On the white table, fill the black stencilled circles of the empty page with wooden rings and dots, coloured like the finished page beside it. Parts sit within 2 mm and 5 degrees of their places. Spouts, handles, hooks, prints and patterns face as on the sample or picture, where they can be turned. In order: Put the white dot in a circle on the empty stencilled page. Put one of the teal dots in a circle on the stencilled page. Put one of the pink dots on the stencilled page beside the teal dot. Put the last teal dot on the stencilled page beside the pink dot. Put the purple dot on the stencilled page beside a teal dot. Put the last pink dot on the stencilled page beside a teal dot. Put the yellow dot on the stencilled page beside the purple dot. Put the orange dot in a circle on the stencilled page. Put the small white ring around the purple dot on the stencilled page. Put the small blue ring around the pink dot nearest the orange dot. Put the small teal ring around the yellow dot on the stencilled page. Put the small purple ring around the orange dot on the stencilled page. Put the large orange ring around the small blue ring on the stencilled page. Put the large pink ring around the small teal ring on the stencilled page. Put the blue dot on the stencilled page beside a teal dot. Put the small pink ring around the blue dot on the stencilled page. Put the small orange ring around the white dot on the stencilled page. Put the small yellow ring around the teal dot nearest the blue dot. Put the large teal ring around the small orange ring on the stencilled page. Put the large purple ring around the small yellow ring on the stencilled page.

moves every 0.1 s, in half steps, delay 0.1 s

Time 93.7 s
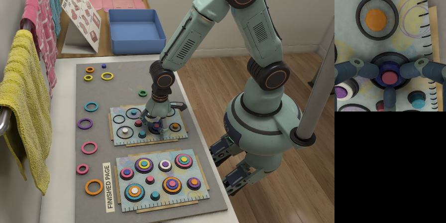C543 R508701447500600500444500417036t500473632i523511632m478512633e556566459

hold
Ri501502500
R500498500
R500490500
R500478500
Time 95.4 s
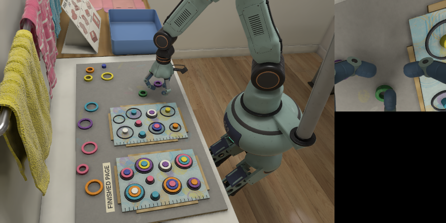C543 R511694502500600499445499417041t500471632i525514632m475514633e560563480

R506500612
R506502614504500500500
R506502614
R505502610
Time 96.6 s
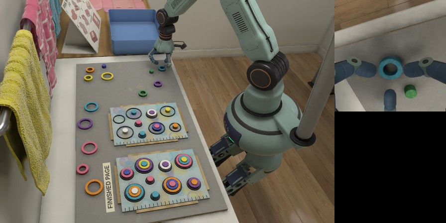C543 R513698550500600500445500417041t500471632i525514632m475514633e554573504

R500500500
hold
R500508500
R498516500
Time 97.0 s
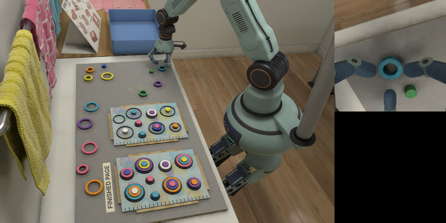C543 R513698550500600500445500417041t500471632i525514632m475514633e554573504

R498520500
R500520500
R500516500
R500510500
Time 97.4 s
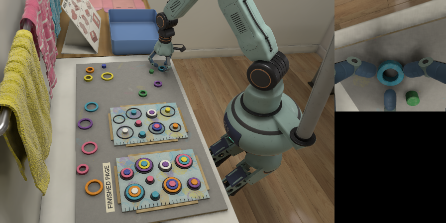C543 R513703550500600500445500417041t500471632i525514632m475514633e552575505

hold
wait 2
Rt500506500i496498500m504498500
hold
Ri496498500m504498500
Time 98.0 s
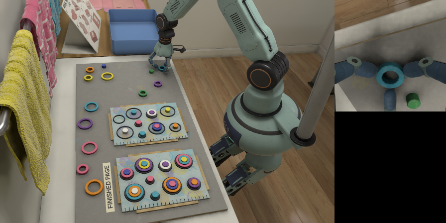C543 R513703550500600500445500417037t500474632i523513633m477513633e552575506

Rt500503500i496498500m504498500
Rt500499500i498499499m502499499
R500502500t500501498i496498497m504497497
R500500500i495498497m505497497
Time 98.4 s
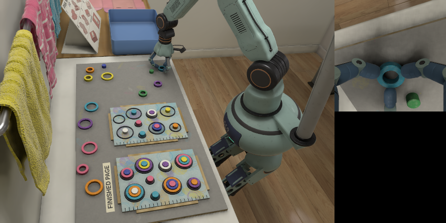C543 R513703550500600500445500417033t500476632i521512632m479512633e552575505

R500496500
R500486498t500503499i495498498
R501470492
R502458478
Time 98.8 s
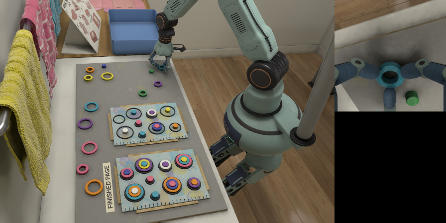C543 R513700550500600500445500417032t500476632i521512632m479512632e553573504

R504454449m506498497
R505460423
R506478407
R507492399
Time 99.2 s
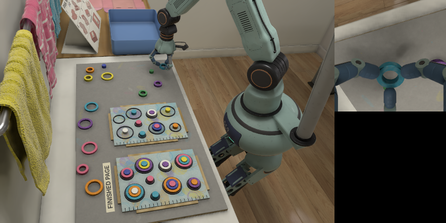C543 R514692535500600501445501417032t500476632i521512632m479512632e559566493

R507498395
R509498395
R509500393
R507500395
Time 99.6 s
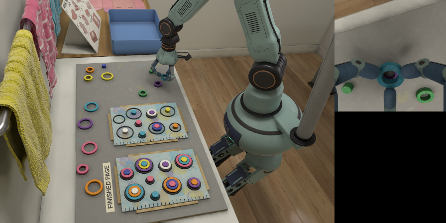C543 R516692512500600501444501417032t500476632i521512632m479512632e563561482

R507500397
R507500397
R507500395496500500500
R507504399
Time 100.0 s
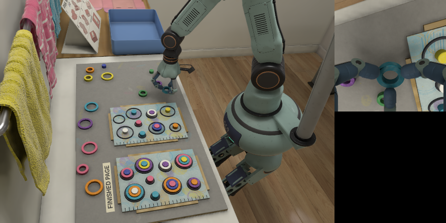C543 R518692489500600501445501417032t500476632i521512632m479512632e567559473

R506508411
R504510431
R502514456
R502516476
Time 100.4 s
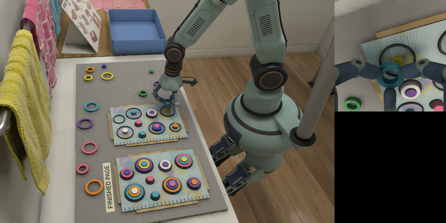C543 R519694474500600501444500417032t500476632i521512632m479512632e568559469

hold
hold
R500500500
hold
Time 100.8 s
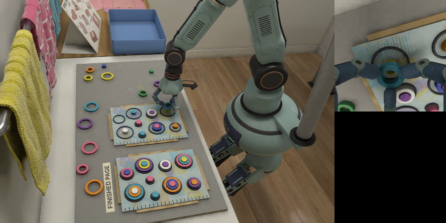C543 R519695472500600500444500417032t500476632i521512632m479512632e567559468

R500502500
R500508502
R500514502
R500518500
R500518500
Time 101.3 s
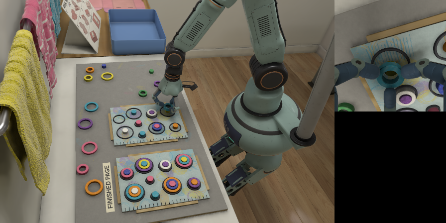C543 R519697473500600500444500417032t500476632i521512632m479512632e564560468

R500516500
R500514500
R500510500
R500506500
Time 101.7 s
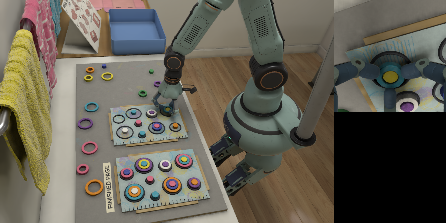C543 R519701472500600500444500417032t500476632i521512632m479512632e561562468

hold
R500502500
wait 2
Rt500501499i497498498m503499498
R500500500t500501500i499500500m501500500
Rt500498500i502501500m498501500
Rt500496500i503502500m497502500
hold
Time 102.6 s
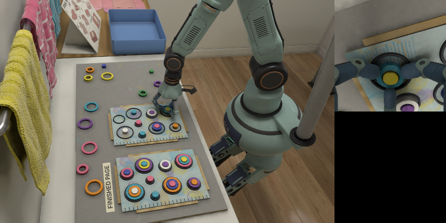C543 R519701472500600500444500417035t500474632i522512632m478513632e561562468

hold
hold
hold
R500496500
R500484500
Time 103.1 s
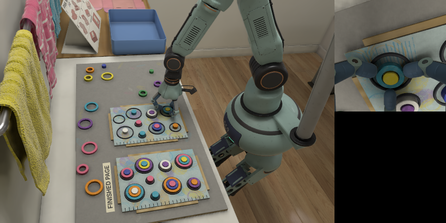C543 R519701472500600500444500417040t500472632i524514632m476514632e562562468

R499474506
R494470525
R488474549
R484482572
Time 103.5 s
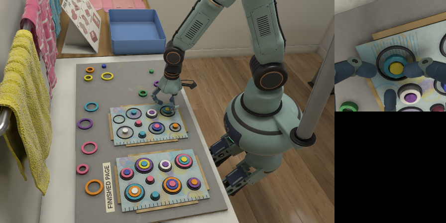C543 R518695478500600500445500417040t500472632i524514632m476514632e566560470

R480490590
R476498598502500500500
R476500598
R476502598
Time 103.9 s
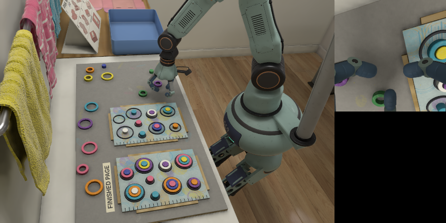C543 R513694498500600499445499417040t500472632i524514632m476514632e562562477

R478504594
R481510582
R485514561
R491518539
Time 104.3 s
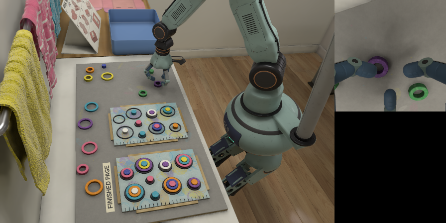C543 R509696516500600499445499417040t500472632i524514632m476514632e556566486

R496518518
R499510506
hold
R500500500
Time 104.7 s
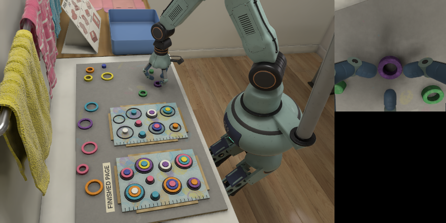C543 R508698518500600500445500417040t500472632i524514632m476514632e554567488

hold
R500504500
R500510500
R500518500
R500520500
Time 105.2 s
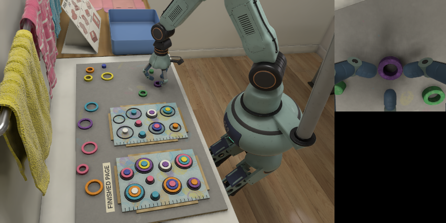C543 R508699519500600500445500417040t500472632i524514632m476514632e553568488

R500518500
R500512500
R500508500
hold
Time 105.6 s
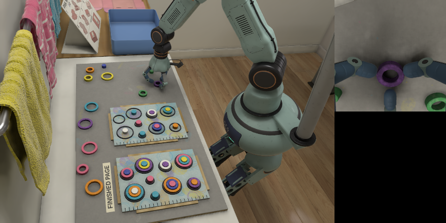C543 R508703519500600500445500417040t500472632i524514632m476514632e551570489

hold
hold
Rt500506500i496498500m504498500
hold
Ri496498500m504498500
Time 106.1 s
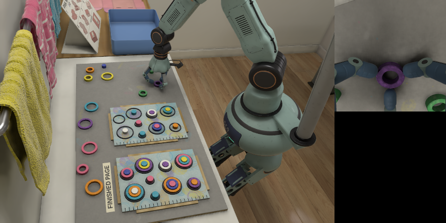C543 R508703519500600500445500417034t500476632i522513632m478513632e551570489

Rt500503500i496498500m504498500
Rt500499500i499499499m501499499
Rt500501499i496498498m504498498
Rt500501498i495497497m504497497
R500496500t500503499m505497498
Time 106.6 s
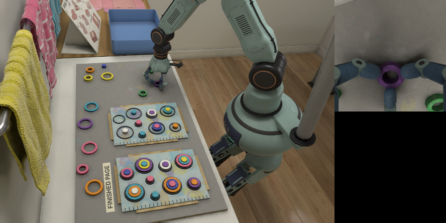C543 R508703519500600500445500417031t500476632i521512632m479512632e551570489

R502484498t500504498i494497497m506497497
R503468492
R506458475
R514454447
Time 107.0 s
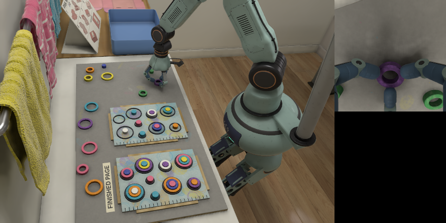C543 R509698517500600500444500417031t500476632i521511632m480512632e555566486

R521462418m505497497
R526478401
R527492395
R527498393
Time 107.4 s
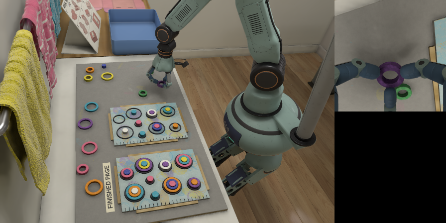C543 R513692499500600501444500417031t500476632i521511632m480512632e564560476

R527500393
R529500393
R529500393
R527502391
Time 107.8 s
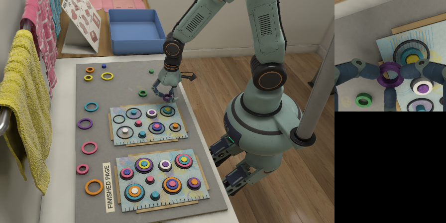C543 R519691476500600501444501417031t500476632i521511632m480512632e571557468

R525504397
R524506406
R520510424496500498500
R512516451
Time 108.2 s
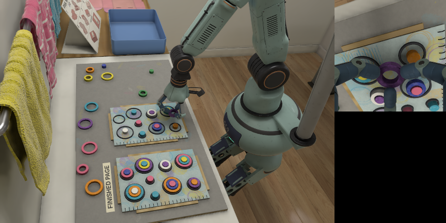C543 R525692455500600501445501417031t500476632i521511632m480512632e572557463

R506518473
hold
R500502498
R500500500
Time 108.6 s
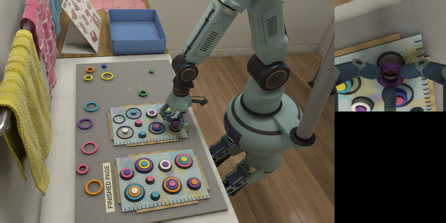C543 R526695450500600500444500417031t500476632i521511632m480512632e570558462

hold
R500502500
R500508500
R500514500
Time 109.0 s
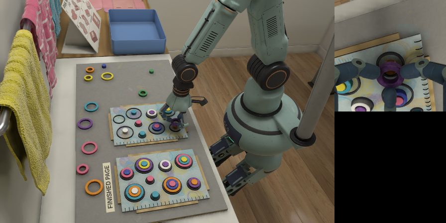C543 R526696450501600500444500417031t500476632i521511632m480512632e570558462

R500518500
R500518500
R500516500i495497498m505496497
R500514500
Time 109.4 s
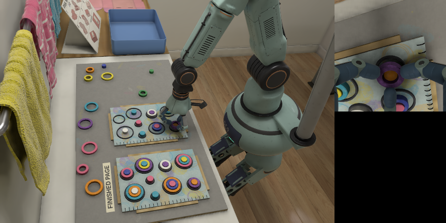C543 R526700450501600500445500417031t500476632i521511632m480512632e566560461

R500512500
hold
R500502500
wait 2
Rt500503499i497498499m503497499
